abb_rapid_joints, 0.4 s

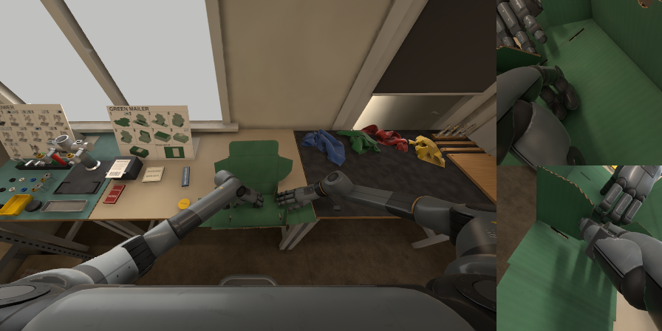R joints 36 62 -81 73 -43 38 72, 456 -238 819, 2 0 -100, 9 100 1, 27, tips 58 103 73, 33 143 96, 6 150 106, -22 141 101. L joints 19 19 -47 86 48 -62 -45, 459 4 806, 1 12 -99, -6 99 12, 79, tips 18 13 122, 27 -81 104, 6 -84 109, -16 -79 105. Torso joints 801. Base. Head 0 52. Camera 122 -1 1549, 62 0 -79, 0 -100 0
T_ROB_R: MoveAbsJ [35.7,62.0,-81.2,73.3,-43.2,38.3,71.5], vmax, fine, tool0;
T_ROB_R: g_MoveTo 26.9;
T_ROB_R: Set_thumb [58.3,103.0,73.5];
T_ROB_R: Set_index [33.4,143.0,95.6];
T_ROB_R: Set_middle [5.6,149.7,105.6];
T_ROB_R: Set_ring [-21.5,141.2,101.0];
T_ROB_L: MoveAbsJ [19.4,18.7,-47.2,85.8,47.5,-62.1,-45.1], vmax, fine, tool0;
T_ROB_L: g_MoveTo 78.6;
T_ROB_L: Set_thumb [18.0,12.7,121.6];
T_ROB_L: Set_index [27.2,-80.8,104.4];
T_ROB_L: Set_middle [5.6,-83.9,109.1];
T_ROB_L: Set_ring [-15.8,-78.8,105.4];
Set_torso [801.0];
Set_base [0.0,0.0,0.0];
Set_head [0.0,52.0];

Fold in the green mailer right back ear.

T_ROB_R: MoveAbsJ [39.9,54.9,-83.5,66.2,-45.4,44.9,67.8], vmax, fine, tool0;
T_ROB_R: g_MoveTo 27.7;
T_ROB_R: Set_thumb [57.3,103.0,73.5];
T_ROB_R: Set_index [33.2,142.8,95.8];
T_ROB_R: Set_middle [5.6,153.7,100.6];
T_ROB_R: Set_ring [-21.5,144.3,96.9];
T_ROB_L: MoveAbsJ [19.5,18.5,-47.2,84.0,48.8,-61.3,-46.6], vmax, fine, tool0;
T_ROB_L: g_MoveTo 63.5;
T_ROB_L: Set_thumb [18.5,6.7,123.5];
T_ROB_L: Set_index [27.7,-81.1,105.0];
T_ROB_L: Set_middle [5.6,-84.9,111.0];
T_ROB_L: Set_ring [-15.4,-79.4,105.7];
Set_base [-0.1,0.0,0.0];
Set_head [-0.1,52.0];
